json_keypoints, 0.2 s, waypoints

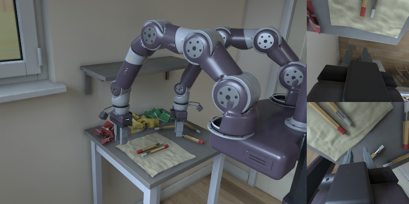R 455 -34 845, -1 0 -100, 81 -59 -1, 33. L 500 267 884, -1 0 -100, -100 5 1, 31. Base. Camera -284 803 1407, 70 -63 -35, -66 -75 5
{"right": {"points": [455.4, -34.1, 964.8, 433.3, -17.8, 845.0, 476.1, -49.3, 844.6]}, "left": {"points": [500.9, 266.7, 1003.6, 474.4, 268.1, 883.9, 525.3, 265.7, 883.4]}, "base": [0.0, 0.0, 0.000]}

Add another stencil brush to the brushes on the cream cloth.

{"right": {"points": [454.3, -53.5, 964.0, 434.3, -34.7, 844.2, 472.9, -71.1, 843.8]}, "left": {"points": [500.8, 266.8, 1003.7, 474.4, 268.1, 883.9, 525.3, 265.7, 883.5]}, "base": [-0.1, -0.1, 0.000]}
